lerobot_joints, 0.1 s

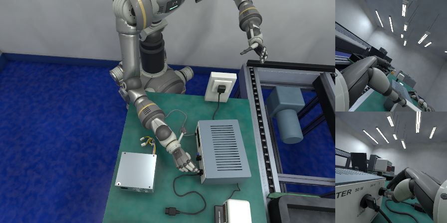R joints 39 19 2 74 -144 6 -167, 785 -347 92, 79 24 -56, 60 -46 65, 0, tips 14 30 104, 16 49 105, 4 33 98, -9 36 47, -18 35 43. L joints 38 68 -39 111 20 24 113, 586 177 257, 8 -99 -7, -94 -5 -33, 81, tips 13 10 103, 18 -89 104, 3 -89 105, -11 -90 102, -24 -88 86. Torso joints 180. Camera 896 -601 938, -40 35 -85, 64 77 1
{"right_j1.pos": 38.9, "right_j2.pos": 19.5, "right_j3.pos": 1.8, "right_j4.pos": 73.7, "right_j5.pos": -144.2, "right_j6.pos": 5.7, "right_j7.pos": -167.1, "right_grip.pos": 0, "right_thumb_x.pos": 14.0, "right_thumb_y.pos": 30.1, "right_thumb_z.pos": 103.9, "right_index_x.pos": 16.3, "right_index_y.pos": 48.7, "right_index_z.pos": 105.4, "right_middle_x.pos": 4.0, "right_middle_y.pos": 32.7, "right_middle_z.pos": 97.7, "right_ring_x.pos": -8.5, "right_ring_y.pos": 35.5, "right_ring_z.pos": 47.1, "right_little_x.pos": -18.2, "right_little_y.pos": 35.0, "right_little_z.pos": 42.5, "left_j1.pos": 38.1, "left_j2.pos": 67.6, "left_j3.pos": -38.7, "left_j4.pos": 111.3, "left_j5.pos": 20.4, "left_j6.pos": 24.4, "left_j7.pos": 113.3, "left_grip.pos": 100, "left_thumb_x.pos": 12.6, "left_thumb_y.pos": 10.3, "left_thumb_z.pos": 103.3, "left_index_x.pos": 17.7, "left_index_y.pos": -89.0, "left_index_z.pos": 104.3, "left_middle_x.pos": 3.3, "left_middle_y.pos": -89.5, "left_middle_z.pos": 105.3, "left_ring_x.pos": -10.6, "left_ring_y.pos": -90.1, "left_ring_z.pos": 102.1, "left_little_x.pos": -23.6, "left_little_y.pos": -87.9, "left_little_z.pos": 85.7, "t1.pos": 180.4}

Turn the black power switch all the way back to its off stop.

{"right_j1.pos": 37.8, "right_j2.pos": 18.1, "right_j3.pos": 7.3, "right_j4.pos": 81.4, "right_j5.pos": -149.8, "right_j6.pos": 18.5, "right_j7.pos": -161.2, "right_grip.pos": 1, "right_thumb_x.pos": 13.1, "right_thumb_y.pos": 29.4, "right_thumb_z.pos": 103.4, "right_index_x.pos": 15.4, "right_index_y.pos": 51.5, "right_index_z.pos": 105.5, "right_middle_x.pos": 5.5, "right_middle_y.pos": 37.8, "right_middle_z.pos": 99.3, "right_ring_x.pos": -8.8, "right_ring_y.pos": 34.9, "right_ring_z.pos": 47.8, "right_little_x.pos": -17.9, "right_little_y.pos": 35.0, "right_little_z.pos": 42.4, "left_j1.pos": 38.1, "left_j2.pos": 67.7, "left_j3.pos": -38.6, "left_j4.pos": 111.4, "left_j5.pos": 20.5, "left_j6.pos": 24.3, "left_j7.pos": 113.3, "left_grip.pos": 100, "left_thumb_x.pos": 12.6, "left_thumb_y.pos": 10.3, "left_thumb_z.pos": 103.3, "left_index_x.pos": 17.8, "left_index_y.pos": -89.0, "left_index_z.pos": 104.3, "left_middle_x.pos": 3.3, "left_middle_y.pos": -89.5, "left_middle_z.pos": 105.3, "left_ring_x.pos": -10.6, "left_ring_y.pos": -90.1, "left_ring_z.pos": 102.1, "left_little_x.pos": -23.6, "left_little_y.pos": -87.9, "left_little_z.pos": 85.7, "t1.pos": 179.8}
